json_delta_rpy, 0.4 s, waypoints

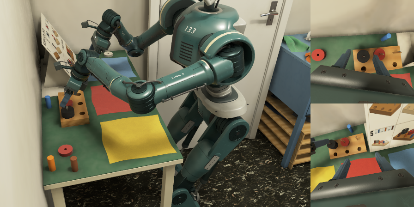R 450 -241 965, 49 0 -87, 0 -100 0, 75. L 574 -56 899, 47 -16 -87, -31 -95 1, 66. Base. Camera 572 1035 1583, -27 -79 -55, -95 30 4

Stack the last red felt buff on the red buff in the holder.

{"right": {"position": {"x": 0.3, "y": -0.3, "z": 0.0}}, "left": {"position": {"x": 21.8, "y": 150.1, "z": -22.4}, "rotation": {"roll": 0.2, "pitch": 0.3, "yaw": 11.2}}, "base": {"forward": 0.2, "left": 0.0, "turn_left": 0.0}}
